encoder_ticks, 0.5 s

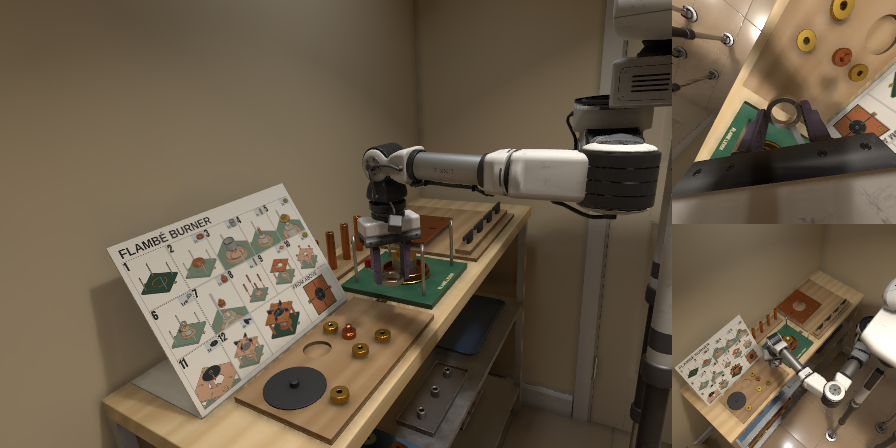R joints -101 95 88 112 85 90 29, 568 322 102, 0 1 -100, 65 76 1, 46. Torso joints 667. Base. Camera 176 1033 482, 56 -77 -31, -82 -56 -10
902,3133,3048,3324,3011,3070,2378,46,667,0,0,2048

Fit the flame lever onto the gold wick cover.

968,3128,2992,3372,2987,3117,2862,36,669,0,0,2048
